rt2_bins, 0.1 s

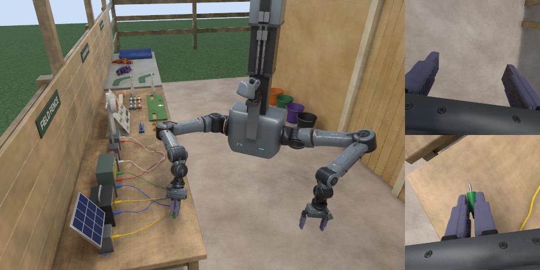R 657 -223 117, 55 12 -83, 22 -98 0, 12. L 395 402 23, 14 -6 -99, 37 -92 11, 94. Base. Camera 1529 292 1127, -80 -34 -50, -39 92 0

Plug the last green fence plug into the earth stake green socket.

0 119 113 135 128 128 128 254 128 128 128 128 128 128 0 128 128 128
